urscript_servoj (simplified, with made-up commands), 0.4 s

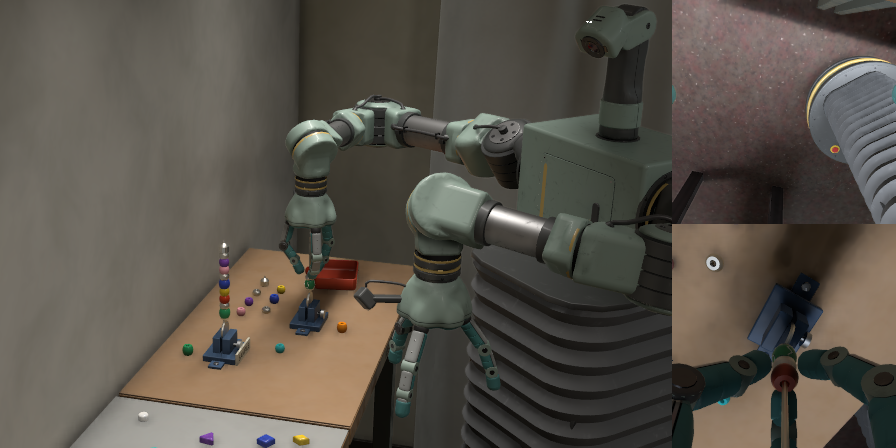R joints 56 85 -54 124 -129 114 45, 339 -431 114, 0 0 -100, -71 70 0, 21, tips 0 -18 147, 17 10 147, -16 9 147. L joints 102 36 -92 101 -118 114 -63, 495 170 202, 0 0 -100, 0 -100 0, 142, tips 0 82 147, 71 -41 147, -71 -41 147. Torso joints 331. Base. Camera 1225 1135 844, -49 -81 -34, -86 51 2
right: servoj([0.9723, 1.4748, -0.9386, 2.1613, -2.2556, 1.9946, 0.7900])
right: rq_move(218)
right: set_thumb([0.000, -0.018, 0.147])
right: set_index([0.017, 0.010, 0.147])
right: set_middle([-0.016, 0.009, 0.147])
left: servoj([1.7773, 0.6342, -1.6001, 1.7605, -2.0510, 1.9961, -1.1008])
left: rq_move(0)
left: set_thumb([0.000, 0.082, 0.147])
left: set_index([0.071, -0.041, 0.147])
left: set_middle([-0.071, -0.041, 0.147])
set_torso([0.331])
set_base([0.000, 0.000, 0.0000])

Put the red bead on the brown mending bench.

right: rq_move(254)
right: set_thumb([0.000, -0.012, 0.147])
right: set_index([0.012, 0.007, 0.147])
right: set_middle([-0.012, 0.007, 0.146])
set_base([0.000, 0.000, 0.0004])
